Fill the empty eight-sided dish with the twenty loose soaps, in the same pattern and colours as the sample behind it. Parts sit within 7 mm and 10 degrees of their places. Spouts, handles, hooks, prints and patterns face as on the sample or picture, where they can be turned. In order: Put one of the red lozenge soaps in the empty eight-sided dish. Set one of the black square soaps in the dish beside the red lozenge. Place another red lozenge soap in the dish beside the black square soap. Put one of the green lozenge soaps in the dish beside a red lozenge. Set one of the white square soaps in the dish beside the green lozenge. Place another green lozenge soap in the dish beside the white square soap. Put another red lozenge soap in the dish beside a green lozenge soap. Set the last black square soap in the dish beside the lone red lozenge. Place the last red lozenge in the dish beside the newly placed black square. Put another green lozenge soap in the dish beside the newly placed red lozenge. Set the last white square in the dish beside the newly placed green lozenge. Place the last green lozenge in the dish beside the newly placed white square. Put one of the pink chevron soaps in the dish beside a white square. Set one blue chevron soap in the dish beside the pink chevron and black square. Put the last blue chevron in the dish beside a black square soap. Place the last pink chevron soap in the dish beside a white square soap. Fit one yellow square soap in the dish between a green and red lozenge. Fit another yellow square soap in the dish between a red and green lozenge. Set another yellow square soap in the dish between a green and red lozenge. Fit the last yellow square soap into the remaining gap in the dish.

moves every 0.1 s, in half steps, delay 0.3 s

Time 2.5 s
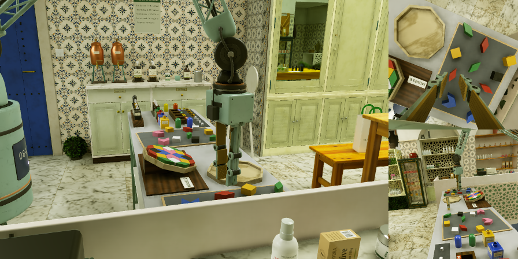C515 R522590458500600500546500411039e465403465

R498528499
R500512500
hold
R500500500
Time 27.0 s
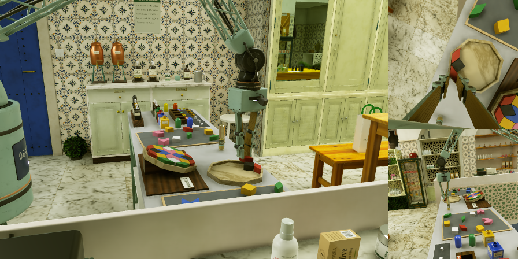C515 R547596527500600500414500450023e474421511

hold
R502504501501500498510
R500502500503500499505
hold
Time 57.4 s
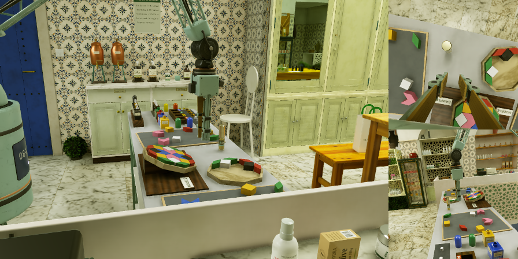C515 R508587563500600498526498403038e452402537

R475502607502518501500
R477502608502518501500
R476500610504518502500
R477500608504518500500
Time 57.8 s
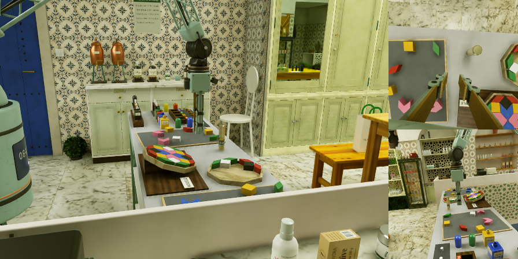C515 R503587585500600499512499401038e446405551

R477500608503518499500
R477502608503520499500
R477502608504520500500
R477502604504518500500
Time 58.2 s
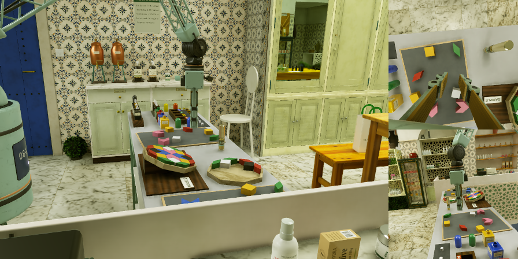C515 R498586609500600498498498400038e441409565

R479506594503514499500
R483512576503512499500
R488520550504508500500
R495522531504506500500
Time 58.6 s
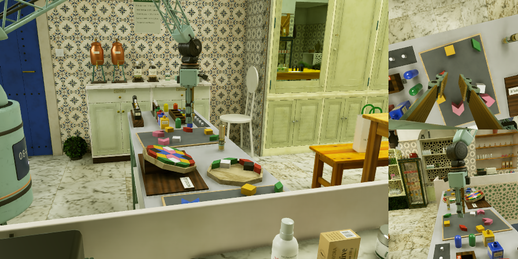C515 R494587631500600498485498401038e435415577

R499516513
R501512503
R501506498
hold
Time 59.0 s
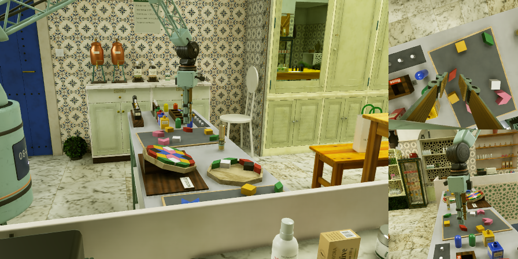C515 R492591638500600499480499402038e435420582

hold
hold
R500516500
R500530500
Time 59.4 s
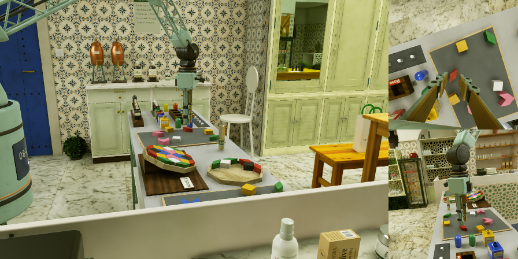C515 R492592638500600500480500402038e435420582

R500538500
R502530501
R500518500
R500508500
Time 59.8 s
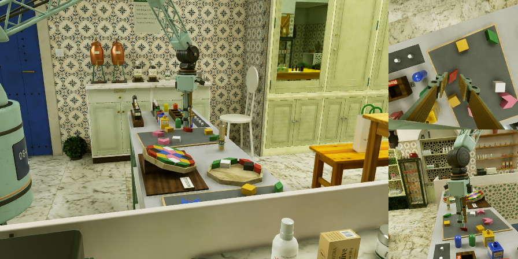C515 R492597638500600500480500402038e436424583

hold
R500500500500500500462
hold
hold
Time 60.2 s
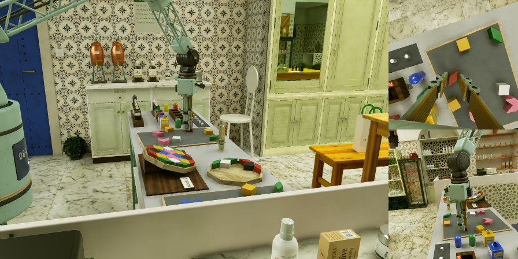C515 R492599638500600500480500402038e437425583

hold
hold
hold
hold
hold
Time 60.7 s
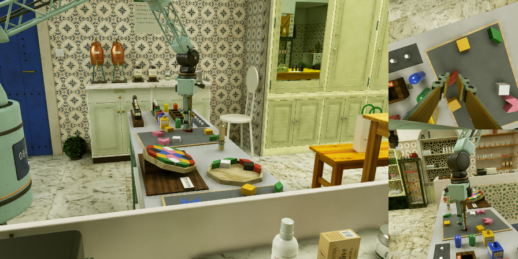C515 R492599638500600500480500402023e437426584

R500484500
R502464496
R504442482500504500500
R507438459500508500500
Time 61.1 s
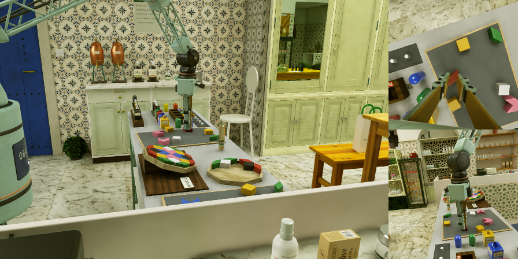C515 R492598638500600500480500402023e437425583

R513454429499512502500
R518480403499516502500
R522498389498520504500
R520498388499522502500
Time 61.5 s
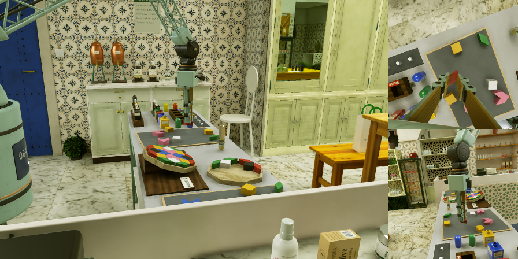C515 R493587630501600501475501403023e435414576

R520500388497520501500
R520500388496520500500
R522500389496520500500
R522500389497520501500
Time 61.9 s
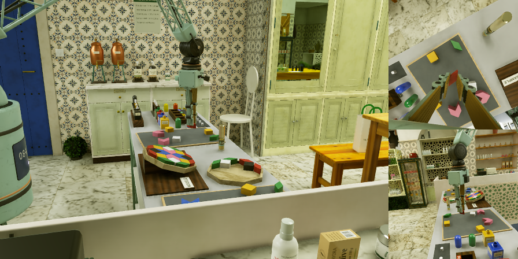C515 R498586606500600502461502408023e441407562

R520500388497520501500
R520498388497520501500
R519500390496520500500
R522502389496520500500
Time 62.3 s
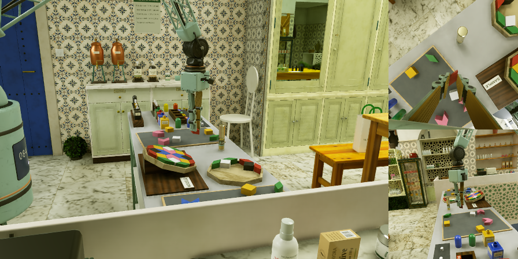C515 R502586583500600502448501415023e447403548

R522500389496520500500
R522500389497520501500
R519500390497520501500
R520500388497520501500
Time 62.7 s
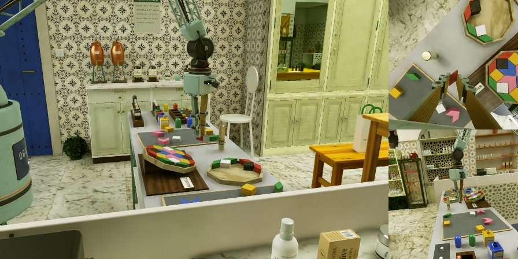C515 R507586559500600501436501423023e452400534

R520500388496520500500
R520500388496520498500
R522502389496520498500
R521502391497520501500
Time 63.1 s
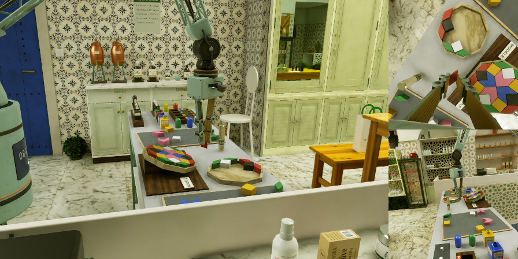C515 R511586535499600501425500434023e456398518

R517508404497518501500
R512514424497514501500
R509520451496508498500
R506522472496504498500
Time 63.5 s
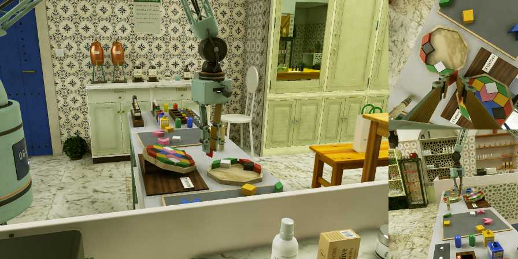C515 R515587513499600502416500445023e460398502

R503516488496502498500
R502510496
hold
R500502500
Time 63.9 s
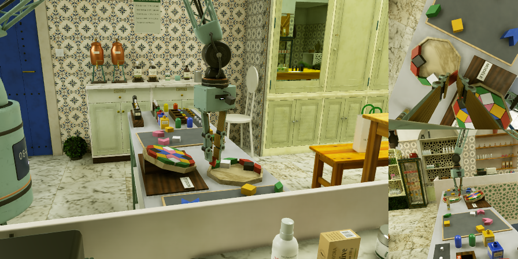C515 R516591505500600500414500449023e463401498

hold
hold
hold
R500510500
R502520501
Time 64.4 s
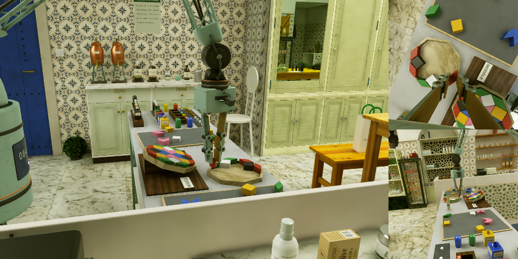C515 R516592505500600500414500449023e463402498

R504526500
R506524501
R503520499
R497518501
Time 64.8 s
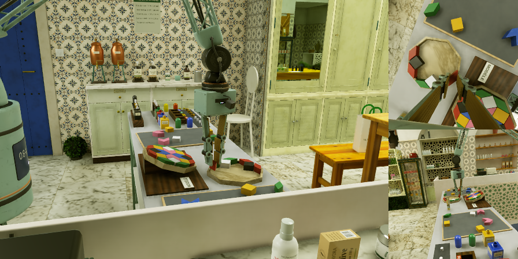C515 R517595505500600500414500449023e465405499

R496514500
R496510500
hold
R500502500500500500510
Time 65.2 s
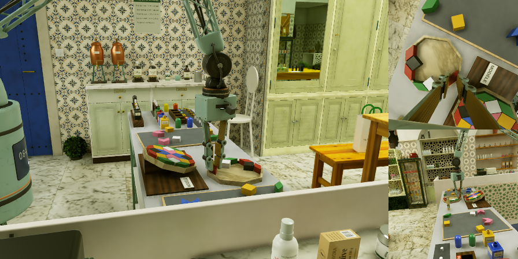C515 R517599505500600500414500449023e467407499

R500502500499500502505
hold
hold
hold
